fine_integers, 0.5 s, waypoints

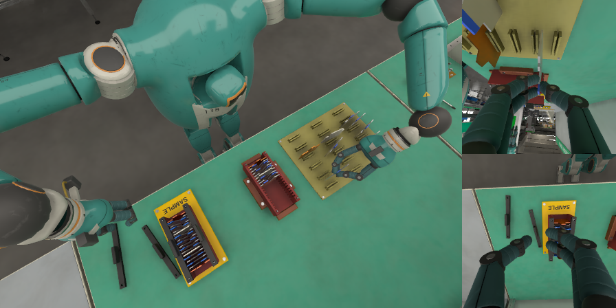R 342 -389 236, 0 0 -100, 0 100 0, 21, tips 0 -20 145, 12 18 147, -12 18 147. L 516 182 103, -7 -64 -76, 100 -5 -5, 0, tips 0 7 144, 12 -6 146, -12 -6 146. Base. Camera 500 -175 713, -32 17 -93, 53 85 -3
34169,-38912,23596,-24,-31381,4,2127,0,-1999,14541,1152,1838,14673,-1151,1838,14673,51584,18236,10348,18697,18010,-7335,0,0,719,14434,1151,-645,14575,-1152,-613,14584,0,0,0

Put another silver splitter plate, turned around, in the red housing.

34147,-38926,23591,-24,-31383,3,2156,0,-1991,14496,1151,1897,14625,-1152,1898,14625,49717,14903,15520,24845,12028,-3232,0,0,-1417,13157,1152,1102,13736,-1151,1126,13689,-9,-3,-1
